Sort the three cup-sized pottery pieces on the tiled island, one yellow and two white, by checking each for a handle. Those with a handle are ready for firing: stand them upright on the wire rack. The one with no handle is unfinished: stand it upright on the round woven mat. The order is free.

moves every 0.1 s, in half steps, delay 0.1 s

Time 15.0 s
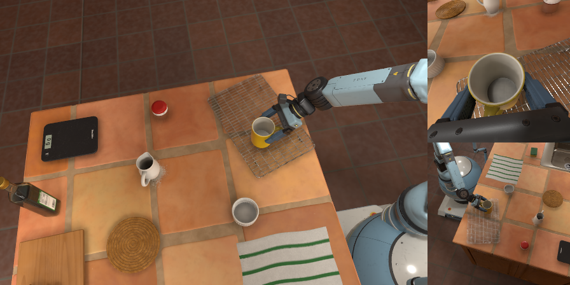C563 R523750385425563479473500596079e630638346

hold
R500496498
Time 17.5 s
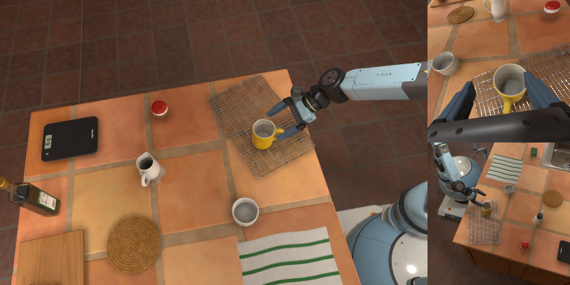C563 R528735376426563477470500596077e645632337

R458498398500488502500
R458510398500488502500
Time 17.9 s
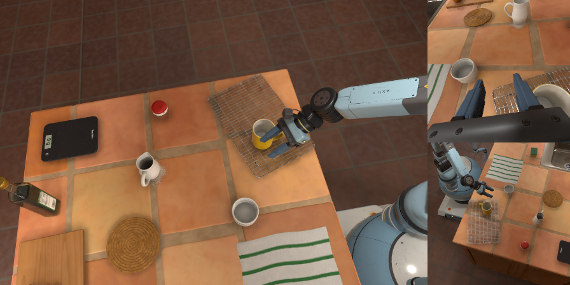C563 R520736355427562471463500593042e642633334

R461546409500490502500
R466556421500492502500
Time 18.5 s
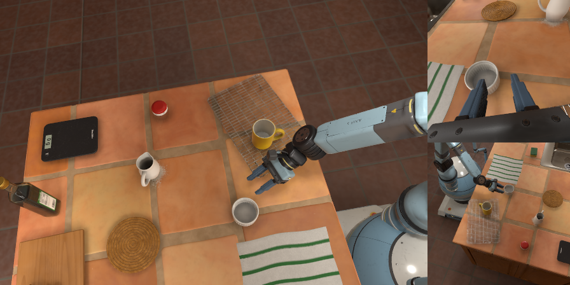C563 R510753331429560464454500589042e627637334

R499504494
hold
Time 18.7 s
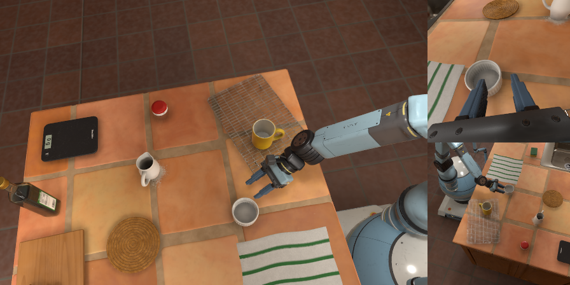C563 R510753331429560464454500589042e626637334

hold
R488508495500498500500
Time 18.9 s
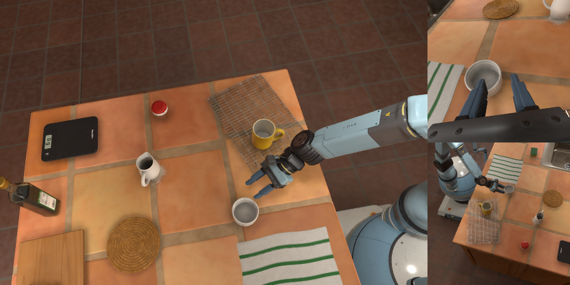C563 R510753331429560464454500589042e626637334

R475520488
R461532481
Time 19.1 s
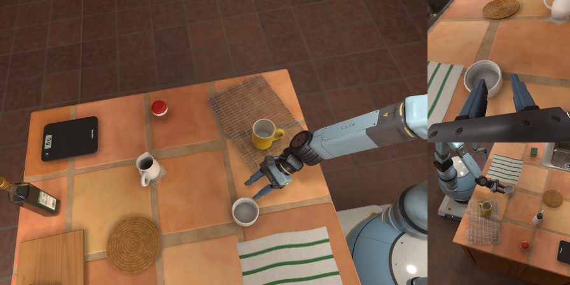C563 R507756329429560463454500589042e623639334

R456536478
R457536480
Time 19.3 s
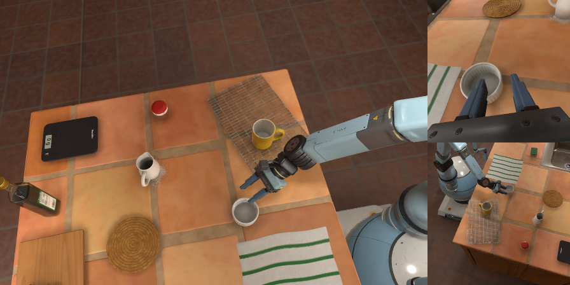C563 R503760327429561463453500589042e617641334

R467528483
R475520486
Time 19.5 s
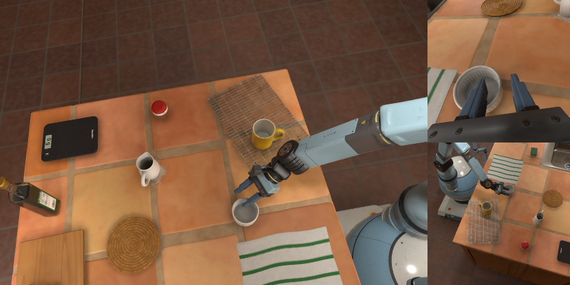C563 R498764325429560463453500589042e612643334

R481514490
R490506495
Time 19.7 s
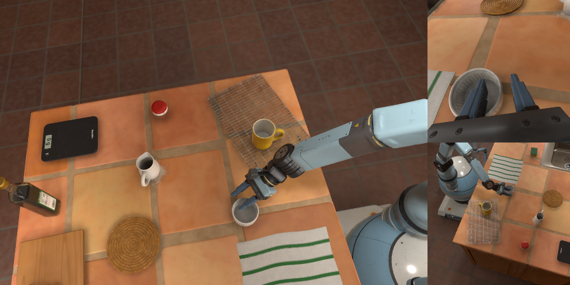C563 R497765324429560463453500589042e610645334

R498500498
hold
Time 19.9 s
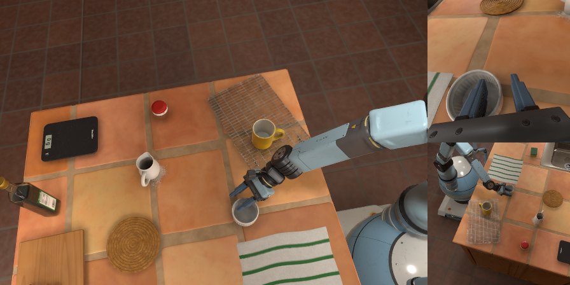C563 R497765324429560463454500589042e609645334

R500498500498500500460
R500498500498500500460
R500498500500500500460
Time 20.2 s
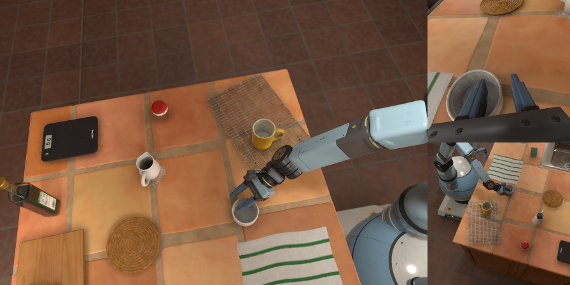C563 R496765324429560463454500589042e609645335

R500498498502500500460
hold
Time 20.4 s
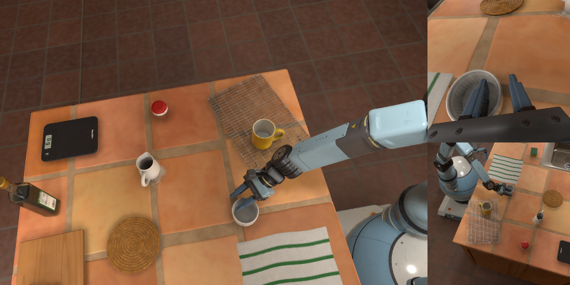C563 R496765324429560463454500589027e609645334

hold
hold
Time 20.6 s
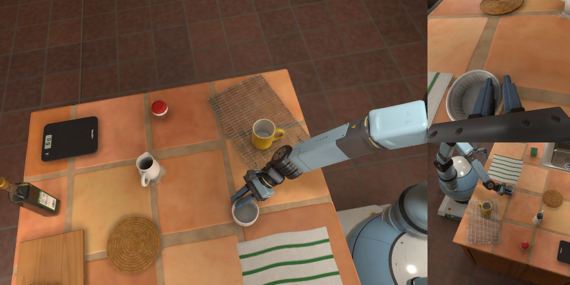C563 R496765324429560463454500589012e609645334

hold
hold
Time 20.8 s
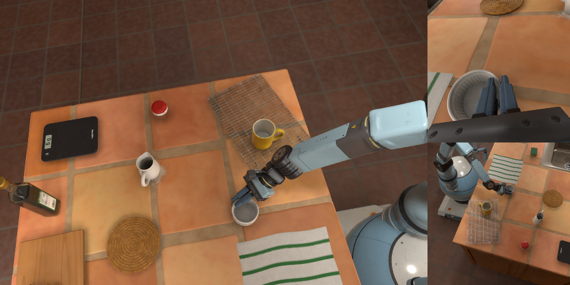C563 R496765324429560463454500589011e609645334

hold
R490484497
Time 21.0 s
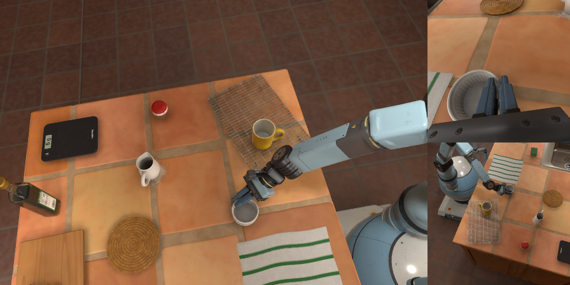C563 R496765324429560463454500589011e609645334

R474468494e503498492
R449454486e497502490
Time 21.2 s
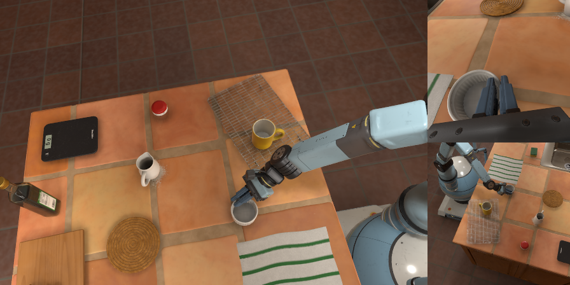C563 R494763324429561463454500589011e609645334

R427448480
R409454478498502500500
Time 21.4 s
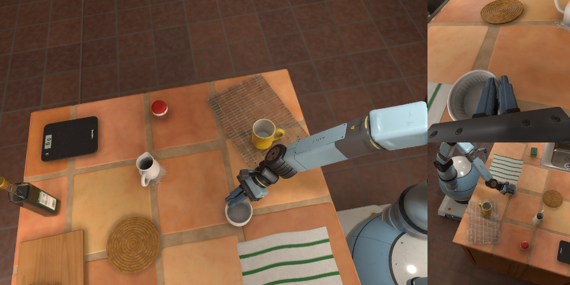C563 R484756321429561463454500589011e608645333

R400466476
R392478473500502502500
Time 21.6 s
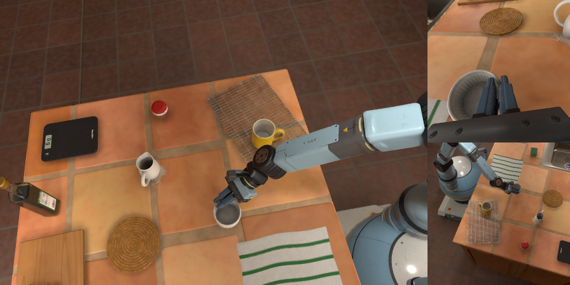C563 R476754319430561463454500589011e603648333

R392486473500504502500
R390492471e430548476
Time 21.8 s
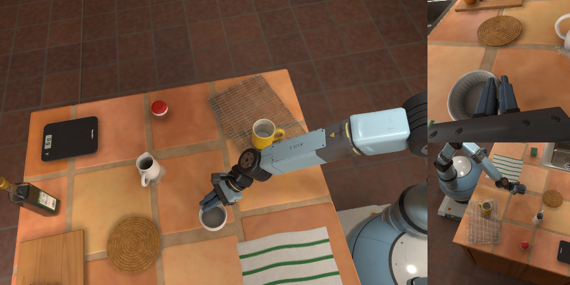C563 R465753316429560464455500589011e597653331

R390494473
R390496471500502500500
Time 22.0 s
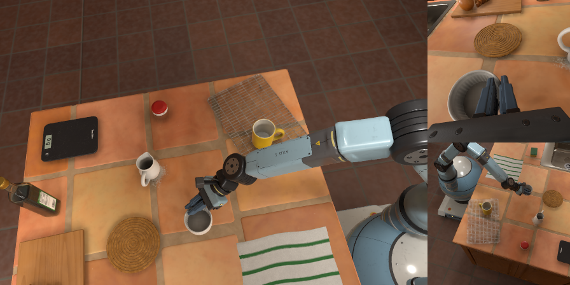C563 R453753313429560464455500589011e589658328

R390496473500504502500
R390498471500504502500
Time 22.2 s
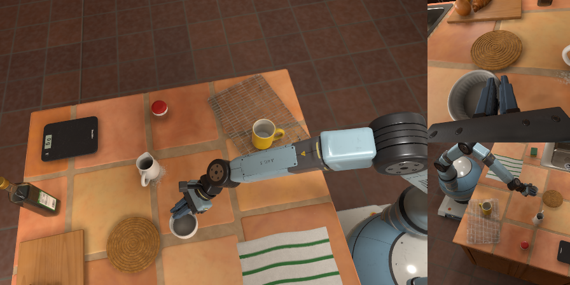C563 R441753310428560465456500590011e581665324

R390500473
R390502473500502500500
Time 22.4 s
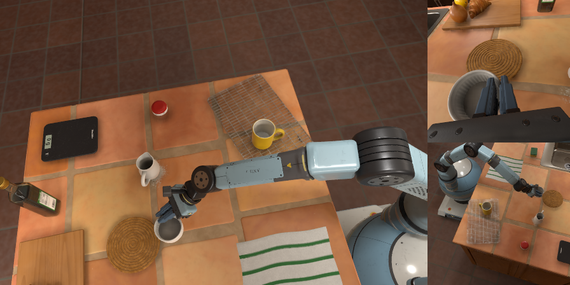C563 R430753307428560466457500590011e574673320

R392506473
R398512473498502502500
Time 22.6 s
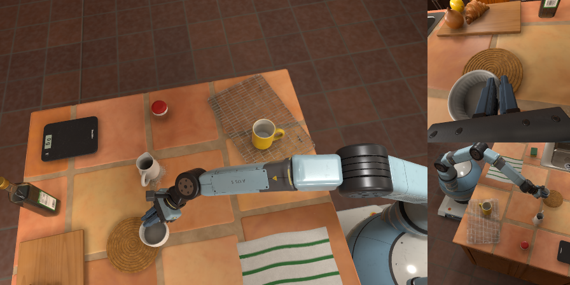C563 R418754304428561467458500591011e566684315

R410516476498502502500
R435518485500502502500
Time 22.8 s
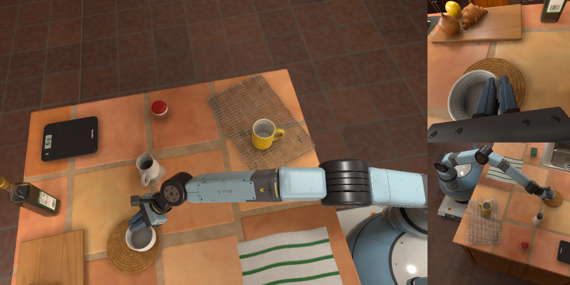C563 R407757301428561467459500591011e559696313

R459514487
R480506494
